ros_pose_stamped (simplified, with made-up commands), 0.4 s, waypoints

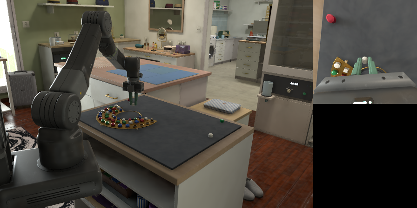R 481 488 47, 0 0 -100, 75 -66 0, 18. Base. Camera 40 -846 533, 38 86 -33, 92 -39 2
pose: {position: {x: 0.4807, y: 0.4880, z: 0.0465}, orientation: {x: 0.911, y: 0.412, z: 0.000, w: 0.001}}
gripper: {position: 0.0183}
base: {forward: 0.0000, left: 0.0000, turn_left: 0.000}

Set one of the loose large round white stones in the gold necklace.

pose: {position: {x: 0.4404, y: 0.3569, z: 0.0712}, orientation: {x: 0.928, y: 0.373, z: 0.001, w: -0.001}}
gripper: {position: 0.0004}
base: {forward: 0.0001, left: -0.0001, turn_left: 0.000}
